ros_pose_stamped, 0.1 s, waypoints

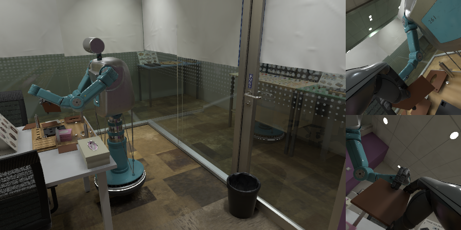R 507 -20 960, 2 91 -41, 15 40 90, 94, tips 15 -8 124, 21 102 125, 4 99 126. L 473 17 1000, -14 -39 -91, 35 84 -42, 0, tips 14 -38 124, 17 -52 126, 4 -53 124. Base. Camera 530 2005 1517, -45 -82 -34, -87 49 -2
right_pose: {position: {x: 0.5074, y: -0.0198, z: 0.9601}, orientation: {x: -0.070, y: -0.837, z: -0.541, w: 0.032}}
right_gripper: {position: 0.0935}
right_thumb: {thumb_x: 0.0146, thumb_y: -0.0079, thumb_z: 0.1239}
right_index: {index_x: 0.0206, index_y: 0.1020, index_z: 0.1254}
right_middle: {middle_x: 0.0041, middle_y: 0.0994, middle_z: 0.1257}
left_pose: {position: {x: 0.4733, y: 0.0170, z: 0.9995}, orientation: {x: -0.190, y: -0.958, z: 0.210, w: 0.032}}
left_gripper: {position: 0.0000}
left_thumb: {thumb_x: 0.0137, thumb_y: -0.0382, thumb_z: 0.1244}
left_index: {index_x: 0.0171, index_y: -0.0516, index_z: 0.1256}
left_middle: {middle_x: 0.0038, middle_y: -0.0528, middle_z: 0.1245}
base: {forward: 0.0000, left: 0.0000, turn_left: 0.000}

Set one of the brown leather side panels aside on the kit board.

right_pose: {position: {x: 0.5068, y: -0.0187, z: 0.9602}, orientation: {x: -0.069, y: -0.841, z: -0.536, w: 0.030}}
right_gripper: {position: 0.0953}
right_thumb: {thumb_x: 0.0156, thumb_y: -0.0094, thumb_z: 0.1239}
right_index: {index_x: 0.0205, index_y: 0.1030, index_z: 0.1253}
right_middle: {middle_x: 0.0041, middle_y: 0.1009, middle_z: 0.1257}
left_pose: {position: {x: 0.4738, y: 0.0174, z: 1.0004}, orientation: {x: -0.190, y: -0.958, z: 0.210, w: 0.031}}
left_thumb: {thumb_x: 0.0172, thumb_y: -0.0590, thumb_z: 0.1161}
left_index: {index_x: 0.0192, index_y: -0.0363, index_z: 0.1189}
left_middle: {middle_x: 0.0042, middle_y: -0.0485, middle_z: 0.1224}
base: {forward: -0.0004, left: 0.0003, turn_left: 0.000}
